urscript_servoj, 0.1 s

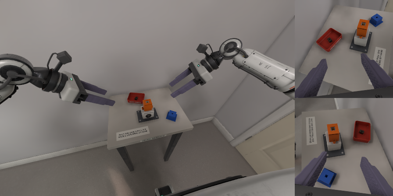R joints 69 65 -58 97 -68 74 -45, 505 -233 953, 19 63 -75, 95 -30 0, 80. L joints 65 47 -51 111 -94 73 -8, 504 89 964, 29 -60 -75, -90 -44 0, 80. Torso joints 298. Base. Camera 150 -18 1271, 70 -16 -70, -22 -98 0
servoj([1.2085, 1.1411, -1.0177, 1.6914, -1.1943, 1.2886, -0.7853]) # right
rq_move(97) # right
servoj([1.1319, 0.8262, -0.8924, 1.9313, -1.6394, 1.2693, -0.1444]) # left
rq_move(96) # left
set_torso([0.298])
set_base([0.000, 0.000, 0.0000])

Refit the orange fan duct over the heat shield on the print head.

servoj([1.1939, 1.2205, -0.9934, 1.6869, -1.1755, 1.2770, -0.7771]) # right
servoj([1.1322, 0.8259, -0.8930, 1.9312, -1.6404, 1.2699, -0.1438]) # left
set_base([0.000, 0.000, 0.0001])
